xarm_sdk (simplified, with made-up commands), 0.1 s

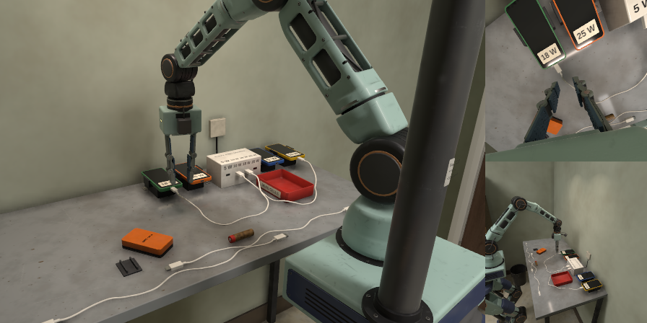R 574 64 899, 1 0 -100, -32 -95 -1, 34. Base. Camera -269 574 1316, 71 -61 -36, -64 -77 3
arm.set_servo_cartesian([574.2, 64.0, 899.0, -179.6, -0.7, -18.5])
arm.set_gripper_position(207)
base.move(0.0, 0.0, 0.0)

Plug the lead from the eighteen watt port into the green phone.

arm.set_servo_cartesian([546.8, 61.3, 903.7, -179.8, -0.3, -28.0])
base.move(0.1, 0.0, 0.0)
